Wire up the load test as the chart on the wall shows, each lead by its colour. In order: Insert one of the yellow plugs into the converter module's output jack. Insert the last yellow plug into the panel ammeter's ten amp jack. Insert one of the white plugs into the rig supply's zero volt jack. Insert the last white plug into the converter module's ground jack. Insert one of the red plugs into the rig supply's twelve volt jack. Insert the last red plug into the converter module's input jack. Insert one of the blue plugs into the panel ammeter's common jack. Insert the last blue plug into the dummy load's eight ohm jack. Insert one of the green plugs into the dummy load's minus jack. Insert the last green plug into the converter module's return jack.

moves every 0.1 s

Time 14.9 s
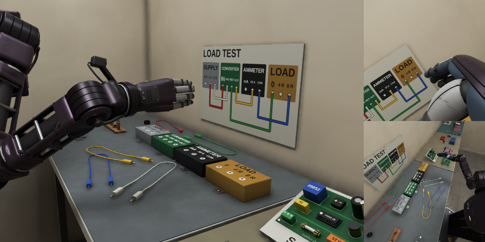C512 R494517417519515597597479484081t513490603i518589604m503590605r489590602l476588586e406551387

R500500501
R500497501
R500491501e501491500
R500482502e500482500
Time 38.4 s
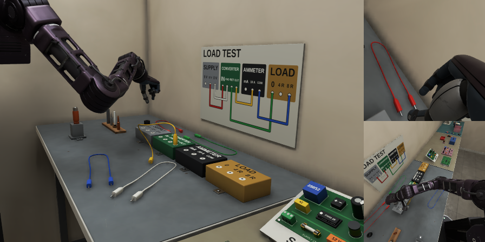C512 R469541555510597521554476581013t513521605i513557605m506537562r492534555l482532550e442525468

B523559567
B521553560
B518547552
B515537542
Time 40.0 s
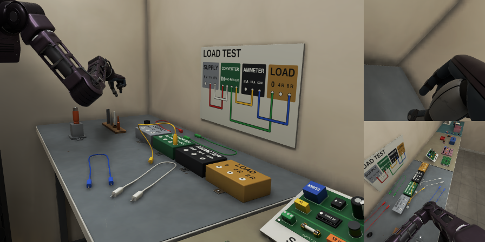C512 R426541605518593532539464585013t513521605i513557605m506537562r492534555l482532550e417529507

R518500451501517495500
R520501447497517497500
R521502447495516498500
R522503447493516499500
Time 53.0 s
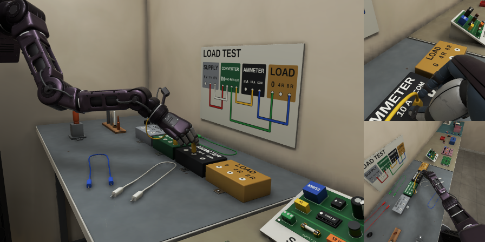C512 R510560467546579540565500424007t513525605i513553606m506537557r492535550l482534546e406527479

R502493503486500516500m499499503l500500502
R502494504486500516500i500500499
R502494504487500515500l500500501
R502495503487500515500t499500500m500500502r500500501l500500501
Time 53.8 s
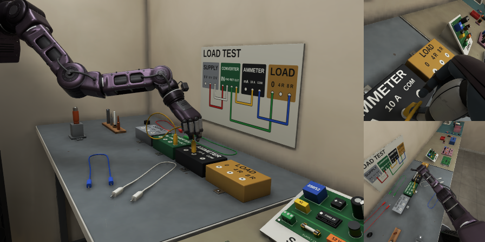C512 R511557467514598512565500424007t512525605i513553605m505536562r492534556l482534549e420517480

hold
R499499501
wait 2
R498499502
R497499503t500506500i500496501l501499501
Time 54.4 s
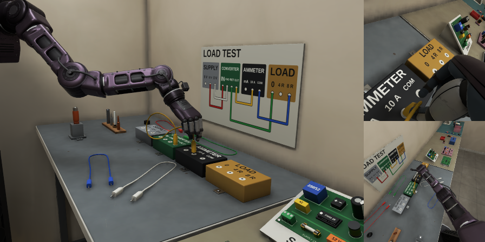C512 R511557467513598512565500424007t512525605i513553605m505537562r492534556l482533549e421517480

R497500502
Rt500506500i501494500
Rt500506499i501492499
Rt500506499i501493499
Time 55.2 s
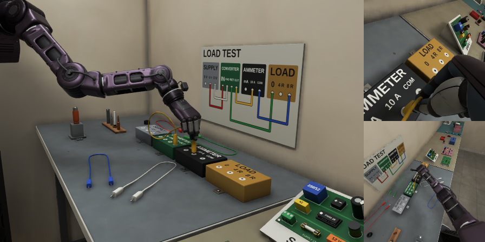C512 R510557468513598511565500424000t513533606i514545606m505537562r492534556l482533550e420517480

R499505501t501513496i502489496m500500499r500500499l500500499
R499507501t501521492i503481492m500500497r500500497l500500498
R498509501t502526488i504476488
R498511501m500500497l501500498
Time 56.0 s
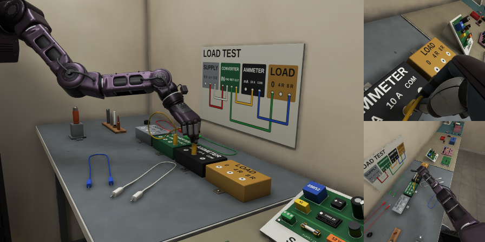C512 R511560468515598511565499424000t513534605i513546606m505537556r492534551l483533546e421517481

Ri502488496m500500499r500501499l500501499
R498514501m500500501l500501500
Rm500500502r500501501l500500501
Rt501511496r500500501
R498509501t500506498i501493498m500500502r500500502l500500501
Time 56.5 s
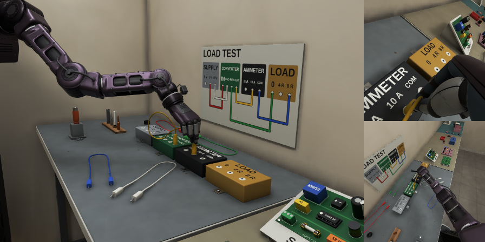C512 R510560468515598511565499424000t513534605i514546606m505537557r492535551l482534546e421517481

R498503501t500495499i500504499m500500504l500499502
R498499502t500489499i499511499m500500505r500500503l500499503
R498497502t500487499i499512499r500500502
R498494502i499511499
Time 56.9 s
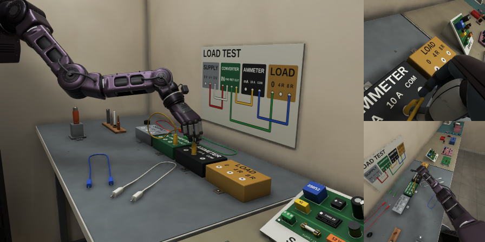C512 R511559468513598511565500424007t513525604i513554605m505537562r492534554l482533549e420518481

Rt500496500i500504500r500500501l500500501
hold
hold
Rr500499501
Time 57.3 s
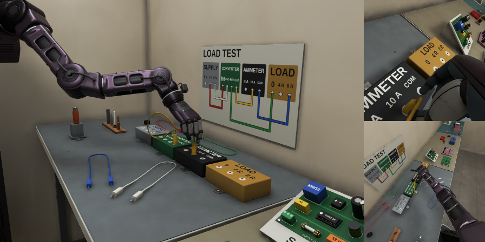C512 R510559468513598511565500424014t513521604i513558605m505537563r492534555l482533550e420517481

hold
R499497501
R496486498
R493474493499499501500
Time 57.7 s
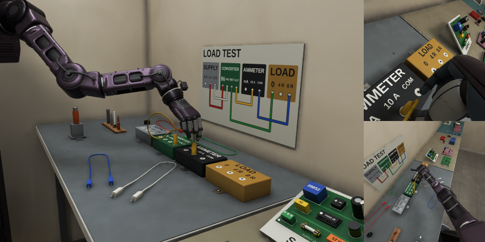C512 R510555467513598511565500424014t513521604i513558605m505537563r492534556l482533550e420517480

R486468481496496505500
R479470471492493509500e493485473
R474478465489491511500
R472486463487489512500
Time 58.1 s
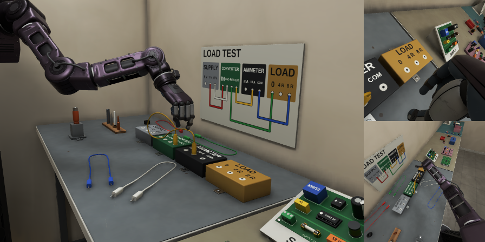C512 R501545454501600501572500431014t513521604i513558605m505537563r492534556l482533550e416513470

R472495463487489512500
R473501463487489511500
R473507464486490511500
R473510466486490510500
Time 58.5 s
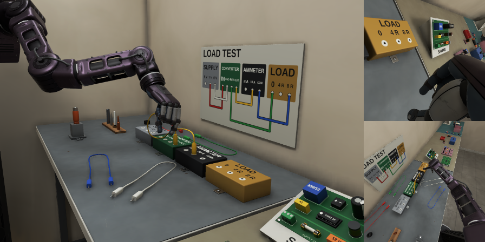C512 R490546438487597481582500443014t513521604i513558605m505537563r492534556l482533550e409510462

R474516467485490510500
R475521469485490509500
R477528471484489509500
R480533476485490508500
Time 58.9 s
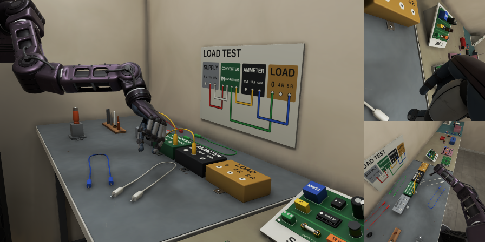C512 R480555425479588458590500455014t513521604i513558605m505537563r492534556l482533550e401510457

R486536484487491506500
R492533493490493504500
R497520498
R498507501498499501500
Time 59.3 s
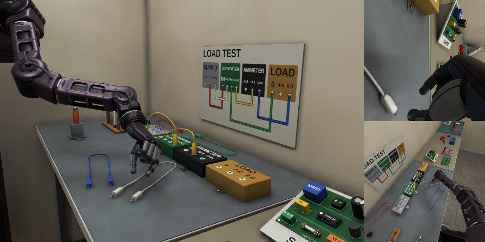C512 R478566421479582447593500463014t513521604i513558605m505537563r492534556l482533550e399514458

hold
hold
R499499501
R499506500
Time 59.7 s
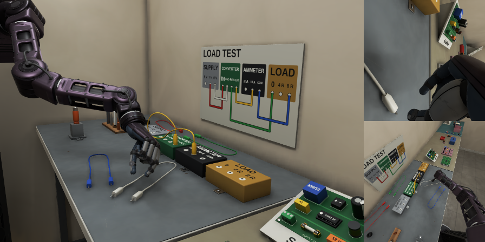C512 R477566421478582447593500463014t513521604i513558605m505537563r492534556l482533550e399514458

R498517498
R497525498
R497526498
R498522499500500499500
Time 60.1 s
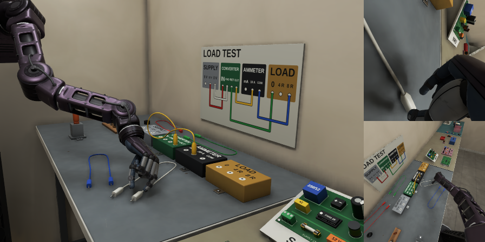C512 R477576419478582447593500462014t513521604i513558605m505537563r492534556l482533550e401516461

R499514501
R499508501
hold
hold
hold
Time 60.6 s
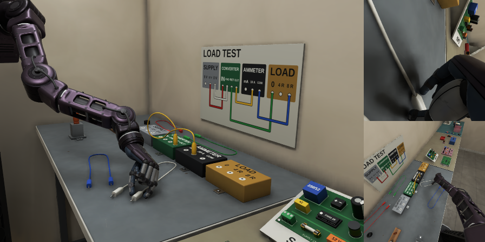C512 R477579419479582447593500463014t512521604i513558605m505537563r492534556l482533550e402517463

Rt500505500i499496500
hold
Rt500505500i500495500
Rt501505500i501495500
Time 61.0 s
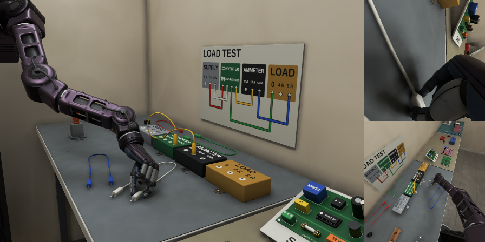C512 R477579419479582447593500462007t512526605i513554605m505537563r492534556l482533550e402517463

Ri501495500
Rt500505500i500495500
Rt500505500i500494500
Rt500502499i500496499
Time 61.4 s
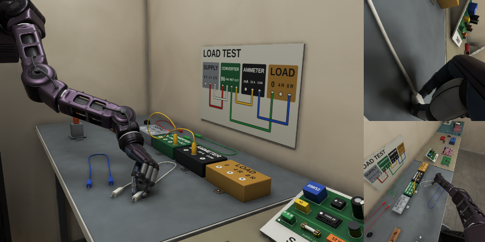C512 R477579419479582447593500463002t512529605i513551606m505537563r492534556l482533550e402517463

Rt501508497i501491497m500500498r500500499l501500499
Rt502513495i503486494m500500497r500500497l501500498
Rt501509497i501491497
Rt501510497i502490496m500500497l501500498
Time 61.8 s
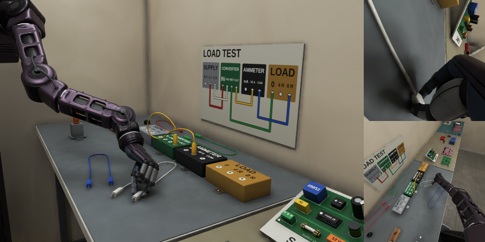C512 R477579419479582447593500462001t513529604i513550605m505537560r492534553l483533548e402517463

Rt501511496i502489496m500500497r500500498l501500498
Rt501506498i501494498r500500498
Rt501507498i501493498m500500497r500500498l500500498
R499497502t501510496i501490496r500500498
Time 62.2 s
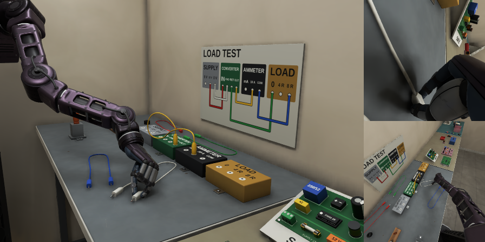C512 R476579419479582447593500462002t513529604i513550605m505537557r492533551l483533546e402517463

R499486505m500500498r500500498l500500498
R499472509502500500500t501511496i502489496m500500498r500500498
R499461520508497497500m500500498l500501499e482488481
R498459530514495495500t501514496i502487495r499501499
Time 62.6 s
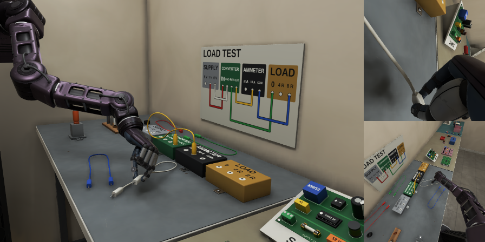C512 R476568425482586452594500465001t513529604i513549605m505537554r492533549l482533544e398515459

R497462539517493494500t502516495i503484494m500501498l500501499
R498468544518493494500t502519493i503482492r500501499
R498474548519493494500t503521492i504479491r500501499l500501499
R498479549519493495500t503522490i503477489
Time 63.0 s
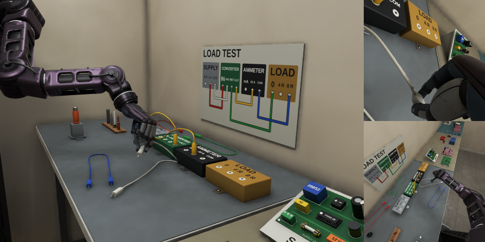C512 R476556442493596474597500474001t512530604i513549605m505538552r492535548l482534543e389513454

R499483550520493495500t504523489i504476488r500501499
R499485551520493495500
R499488552520493496500r500501499
R498490552520493497500
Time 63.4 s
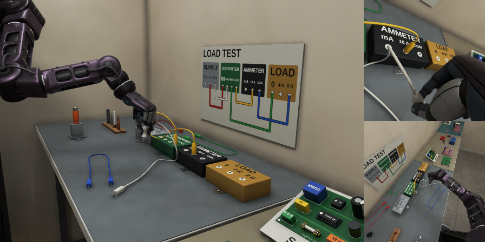C512 R475551463500600500599500483000t512531604i513549605m505538552r492535547l482535543e386516455

R499492552520493497500
R499493552520493497500
R499495551519493498500t504520492i504479491
R499497551519492499500t503517493i503481492
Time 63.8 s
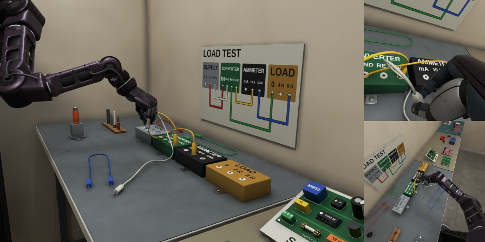C512 R475548484502596527600500493001t513531604i513550605m505538552r492536547l482535543e386521460

R499499551520492499500t503515495i503484494
R499501550520493499500t502512496i500486495
R499502549520493500500t504515495i497484493
R499504548520493500500t505513495i500486494
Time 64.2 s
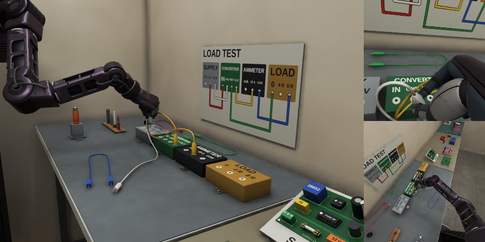C512 R474549503499587549600500502001t511530604i513549605m505538552r492536547l482535543e388527466

R500506545519493501500t502513496i502487495
R500508544519493501500t501512496i502488496
R500511541520493502500
R500514536519494502500
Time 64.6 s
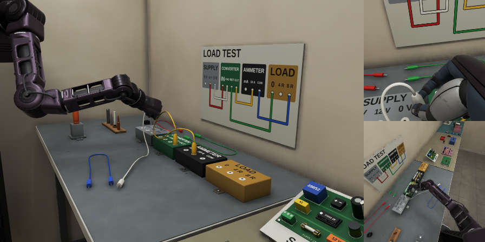C512 R474552522490568573599500514002t512530604i513549605m505538552r492536547l482535543e390532475

R500517527515495502500
R500517518511496501500
R499512510506498501500
Rt502513496i502487495
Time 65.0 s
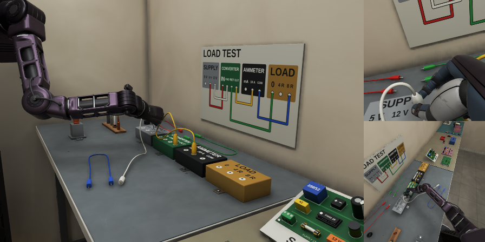C512 R474557529485557581598500518002t512530604i513549606m505538552r492536547l482535543e391535482

R499500501500500500500t502512496
R499499500
Ri502488496
hold
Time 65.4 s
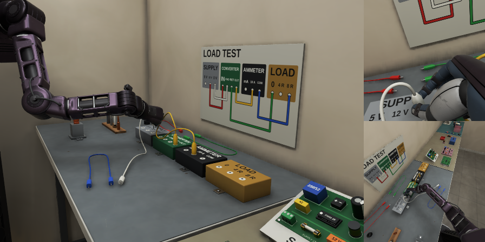C512 R474557529485557581598500518002t512530604i513549605m505538552r492536547l482535543e391535482

hold
R498505502501500503500
R497510502502500505500
R498511502
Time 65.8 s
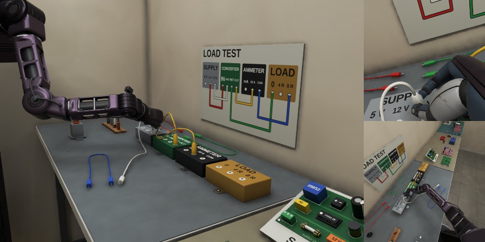C512 R474560529483555582598504518002t512530604i513549606m505538552r492536547l482535543e392535482

R499507501500500502500
R499506501
R499505501
hold
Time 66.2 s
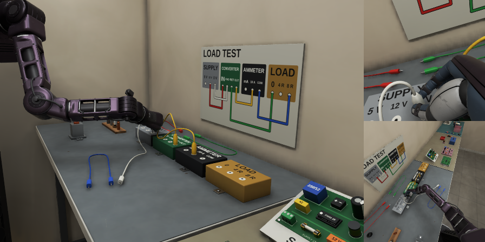C512 R474562529482555581598505518002t512530604i513549606m505538552r492536547l482535543e392535483

hold
R499501501
hold
hold
R499501501t502516495i503484494
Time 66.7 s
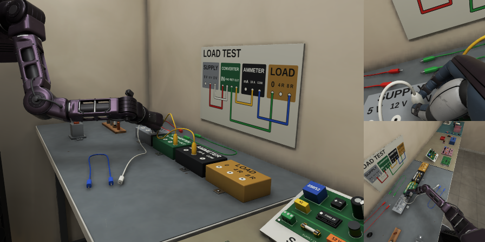C512 R474562529482555581598505518002t512530604i513549606m505538552r492536547l482535543e392535483

R499502501t502518493i503482492
R499504501t503520492i504479491
R500505501t503523490i504477489
R499505501t503525489i505475488
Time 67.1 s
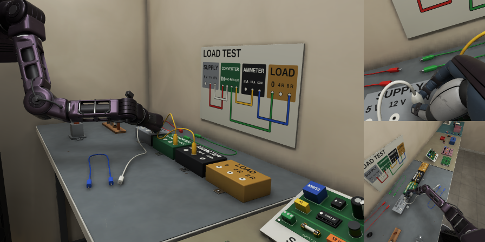C512 R474564529482555581598505518001t512530604i513549605m505538552r492536547l482535543e392536484

R499504501
hold
hold
hold
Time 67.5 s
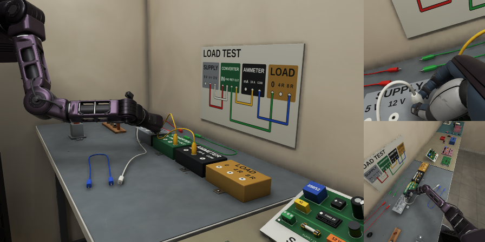C512 R474564529482555582598504518001t512530604i514549605m505538552r492536547l482535543e392536484

R499501502t503523490i504478489m500500501r500500501
R499499502499500500500t502513495i502488495m500499504l500500502
R499496502495500499500t501501499i500500499m500499507r500499505l501498506
R499494503490500498500t500496500i499504500m500499508r500498507
